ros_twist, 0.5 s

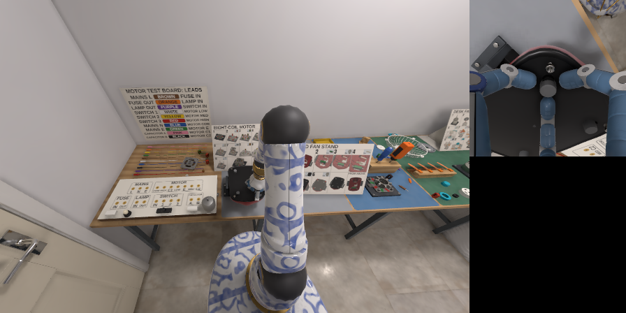R 417 -95 899, 1 0 -100, -14 99 0, 29, tips 0 -23 133, 20 11 133, -19 11 133. Base. Head -15 45. Camera 19 130 1612, 68 -18 -71, -26 -97 0

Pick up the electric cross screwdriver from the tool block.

twist: {linear: {x: -0.001, y: 0.000, z: 0.046}, angular: {x: 0.00, y: 0.02, z: -0.05}}
gripper: {position: 0.029}
thumb: {thumb_x: 0.000, thumb_y: 0.000, thumb_z: 0.000}
index: {index_x: 0.000, index_y: 0.000, index_z: 0.000}
middle: {middle_x: 0.000, middle_y: 0.000, middle_z: 0.000}
cmd_vel: {linear: {x: 0.000, y: 0.000}, angular: {z: 0.000}}
head: {pan: 0.00, tilt: 0.00}
